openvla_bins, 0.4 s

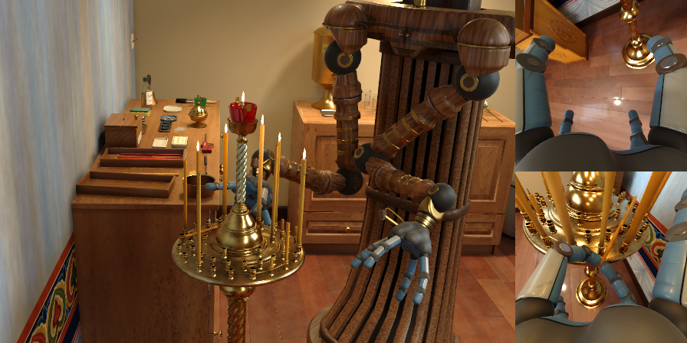R -46 147 1830, -23 65 -73, -71 40 58, 6, tips 0 -14 163, 145 0 159, 0 12 163, -146 0 157. L 350 297 1728, -59 79 -17, -62 -31 72, 195, tips 0 110 179, 110 0 179, 0 -110 179, -110 0 179. Camera 852, 4 -94 -34

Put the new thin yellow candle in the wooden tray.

128 128 128 128 128 128 0 128 134 124 118 128 136 128 124 122 137 128 135 128 128 128 128 128 128 255 128 128 128 128 128 128 128 128 128 128 128 128
